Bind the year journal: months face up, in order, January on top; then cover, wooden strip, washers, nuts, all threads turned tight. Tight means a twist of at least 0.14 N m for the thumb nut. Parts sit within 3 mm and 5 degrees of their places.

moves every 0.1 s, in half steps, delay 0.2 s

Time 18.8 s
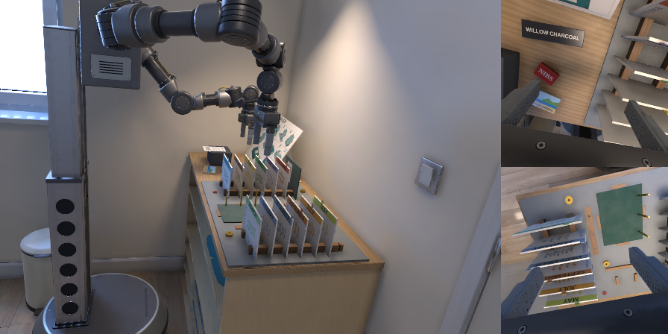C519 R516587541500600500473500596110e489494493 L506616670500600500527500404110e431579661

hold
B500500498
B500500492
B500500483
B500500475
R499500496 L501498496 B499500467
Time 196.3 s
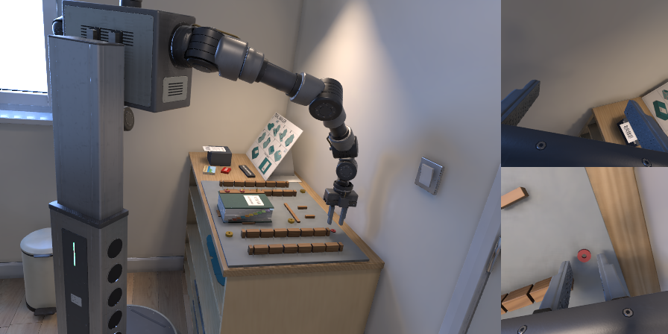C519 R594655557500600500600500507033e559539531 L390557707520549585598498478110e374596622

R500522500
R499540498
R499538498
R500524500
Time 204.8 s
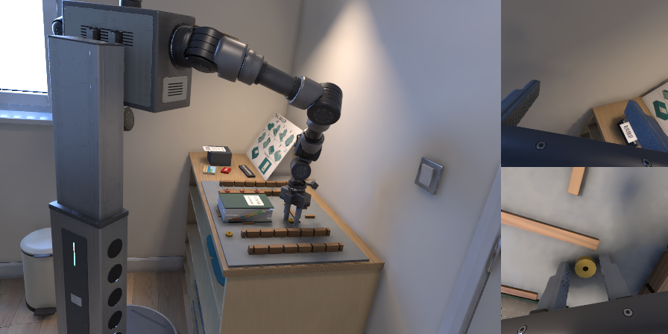C519 R555662565500600500569500428038e558542529 L390557707520549585598498478110e374596622

hold
hold
hold
hold
hold
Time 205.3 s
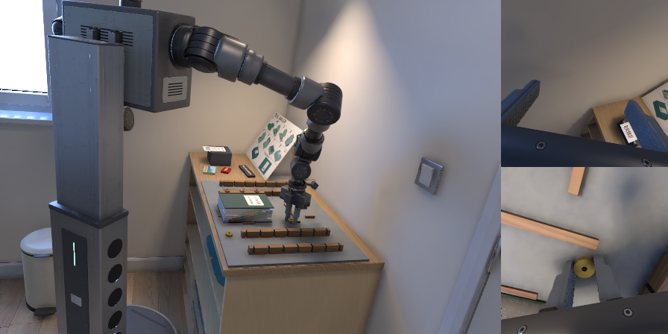C519 R555662565500600500569500428024e558542529 L390557707520549585598498478110e374596622

R500492500
R500478500
R500462500e509472488
R500450500e510464486
R492446503500490500500
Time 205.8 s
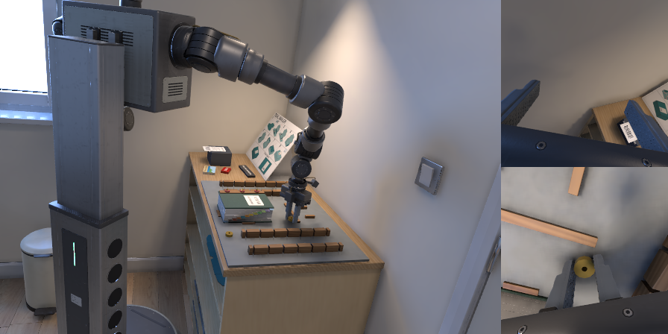C519 R555659565500600500569500428024e559541528 L390557707520549585598498478110e374596622

R482450509500472500500
R470454513500450500500
R461460516498434501500
R454466520498422501500
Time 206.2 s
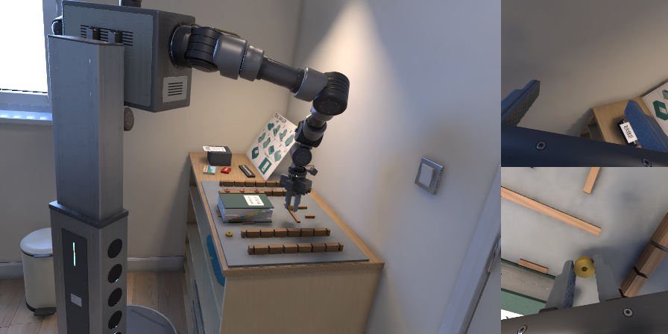C519 R553648566500600500579500439024e560534525 L390557707520549585598498478110e374596622

R447468525500412500500
R442472527500404500500e501486538
R437476526498400501500e498488549
R438476528498396501500e495490557
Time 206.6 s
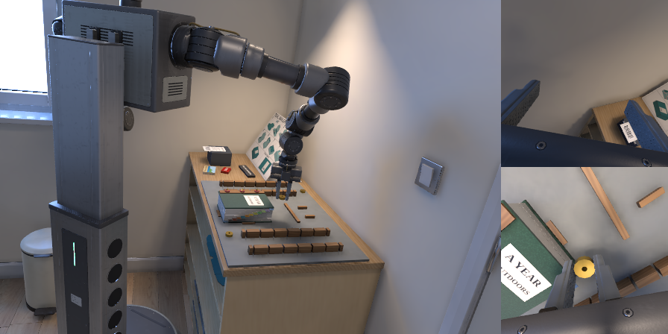C519 R542641571500600500600500495024e561530528 L390557707520549585598498478110e374596622

R436478529498394501500e493494558
R437482531500394500500e490494561
R434484530501394502500e487494564
R438486528501396502500
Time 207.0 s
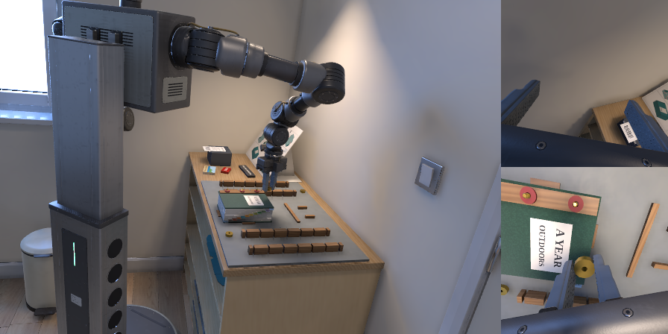C519 R529636577501600499574500567024e560528539 L390557707520549585598498478110e374596622

R440488528498400501500
R445490526500408500500
R451492524500418500500
R458494519500428500500e479498550
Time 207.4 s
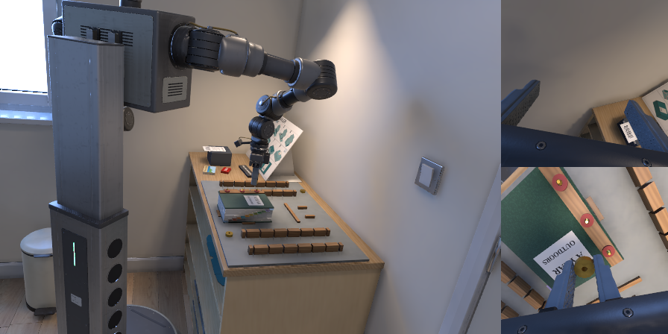C519 R515633583500600500507500600024e557527553 L390557707520549585598498478110e374596622

R467498514501442502500e480496541
R478502510501462502500e486500526
R491504503500482500500
R498504501
